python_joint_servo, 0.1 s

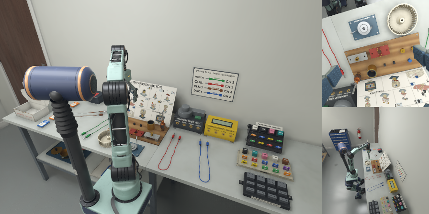R joints -28 3 3 82 0 94 30, 378 201 346, 0 0 -100, 0 100 0, 138. Torso joints 284. Base. Camera -458 -379 909, 79 32 -53, 38 -92 0
arm.servo_j([-0.480, 0.059, 0.046, 1.439, -0.003, 1.644, 0.526])
arm.gripper.move(0.138)
torso.move(0.284)
base.move(0.000, 0.000, 0.000)

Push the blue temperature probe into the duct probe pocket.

arm.servo_j([-0.470, 0.054, 0.038, 1.454, -0.002, 1.635, 0.508])
